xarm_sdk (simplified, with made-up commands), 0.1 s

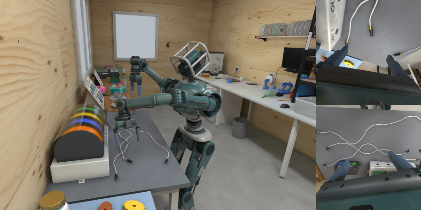R 388 -151 327, 0 0 -100, 0 100 0, 110. L 567 158 134, -1 37 -93, -100 0 1, 110. Base. Camera 916 1055 664, -48 -82 -31, -87 50 3
right.set_servo_cartesian([388.4, -150.6, 327.4, 180.0, 0.0, 180.0])
right.set_gripper_position(850)
left.set_servo_cartesian([567.2, 158.5, 133.6, 179.6, 21.5, -89.9])
left.set_gripper_position(850)
base.move(0.0, 0.0, 0.0)

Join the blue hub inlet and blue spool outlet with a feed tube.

left.set_servo_cartesian([567.5, 161.5, 132.0, 179.4, 22.9, -90.0])
